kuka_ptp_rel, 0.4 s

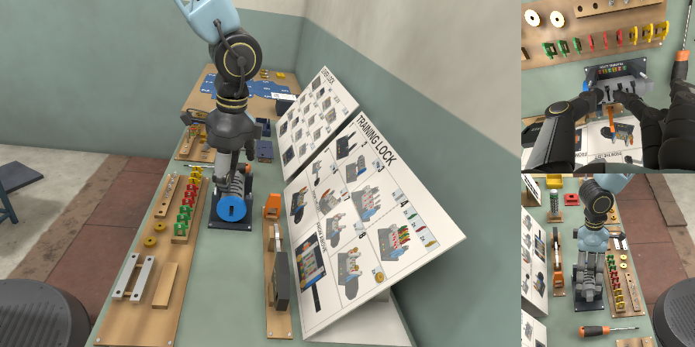R joints 12 39 13 104 -8 37 -62, 723 -4 105, 2 5 -100, 38 92 6, 14, tips 0 -20 176, 30 109 169, 0 18 178, -30 109 169. Torso joints 518. Camera 637 -550 487, 24 80 -54, 97 -21 12

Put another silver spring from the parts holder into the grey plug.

PTP_REL {A1 2.16, A2 -2.39, A3 3.28, A4 1.42, A5 -1.75, A6 1.99, A7 -7.65}
GRIP(19.0)
SET_thumb({thumb_x 0.0, thumb_y -2.3, thumb_z 0.0})
SET_index({index_x 0.0, index_y 4.9, index_z -4.0})
SET_middle({middle_x 0.0, middle_y 2.0, middle_z 0.1})
SET_ring({ring_x 0.0, ring_y 8.6, ring_z -7.0})
